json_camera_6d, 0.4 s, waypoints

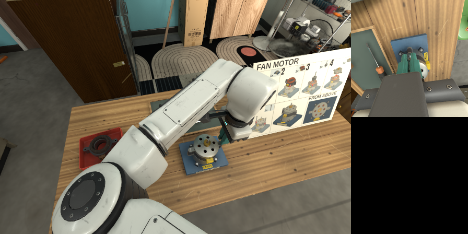R 161 72 505, 0 56 83, 22 81 -55, 8. Base. Head -12 56. Camera 577, 0 -56 -83
{"arm": {"position": [0.161, 0.072, 0.505], "rotation": [0.975, -0.183, 0.126, 0.222, 0.805, -0.550], "gripper": 0.008}, "base": [0.000, 0.000, 0.000], "head": [-0.204, 0.973]}

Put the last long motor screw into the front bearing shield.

{"arm": {"position": [0.161, 0.078, 0.513], "rotation": [0.975, -0.184, 0.126, 0.223, 0.806, -0.549], "gripper": 0.000}, "base": [0.000, 0.000, 0.000], "head": [-0.203, 0.973]}
